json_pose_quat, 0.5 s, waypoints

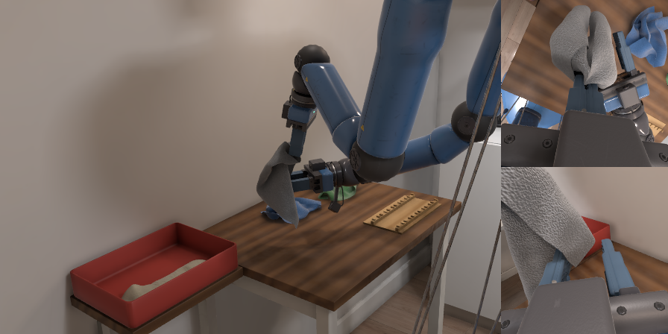R 567 6 164, 56 83 -5, 83 -56 0, 42. L 501 26 272, 24 0 -97, 40 -91 10, 3. Base. Camera -374 1052 702, 67 -67 -33, -72 -70 -5
{"right": {"position": [0.567, 0.006, 0.164], "rotation": [0.324, -0.642, -0.340, -0.606], "gripper": 0.042}, "left": {"position": [0.501, 0.026, 0.272], "rotation": [0.024, 0.970, 0.211, 0.118], "gripper": 0.003}, "base": [0.000, 0.000, 0.000]}

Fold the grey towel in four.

{"right": {"position": [0.567, 0.006, 0.163], "gripper": 0.036}, "left": {"rotation": [0.025, 0.970, 0.211, 0.119], "gripper": 0.002}}
